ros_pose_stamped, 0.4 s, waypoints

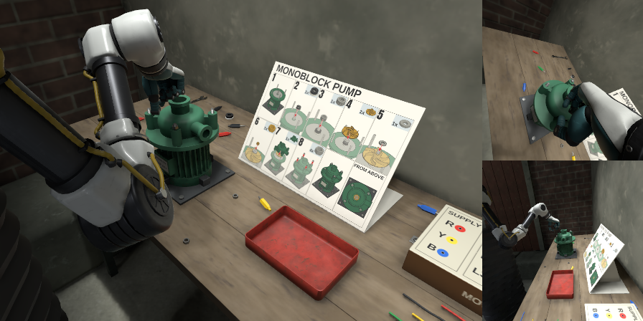R 437 -330 236, -1 1 -100, 98 -17 -1, 9, tips 18 30 106, 18 64 108, 6 44 74, -10 40 66, -21 39 59. Base. Camera -301 -446 592, 82 -7 -57, -10 -100 -1
pose: {position: {x: 0.4372, y: -0.3297, z: 0.2355}, orientation: {x: -0.766, y: -0.643, z: -0.001, w: 0.007}}
gripper: {position: 0.0087}
thumb: {thumb_x: 0.0176, thumb_y: 0.0302, thumb_z: 0.1061}
index: {index_x: 0.0176, index_y: 0.0640, index_z: 0.1079}
middle: {middle_x: 0.0063, middle_y: 0.0438, middle_z: 0.0739}
ring: {ring_x: -0.0104, ring_y: 0.0399, ring_z: 0.0656}
little: {little_x: -0.0212, little_y: 0.0391, little_z: 0.0593}
base: {forward: 0.0000, left: 0.0000, turn_left: 0.000}

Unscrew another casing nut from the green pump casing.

pose: {position: {x: 0.5095, y: -0.3462, z: 0.2531}, orientation: {x: -0.909, y: -0.417, z: 0.030, w: -0.001}}
gripper: {position: 0.0089}
thumb: {thumb_x: 0.0176, thumb_y: 0.0300, thumb_z: 0.1058}
index: {index_x: 0.0175, index_y: 0.0638, index_z: 0.1078}
middle: {middle_x: 0.0062, middle_y: 0.0434, middle_z: 0.0736}
ring: {ring_x: -0.0105, ring_y: 0.0399, ring_z: 0.0656}
little: {little_x: -0.0213, little_y: 0.0391, little_z: 0.0589}
base: {forward: 0.0002, left: 0.0001, turn_left: 0.000}
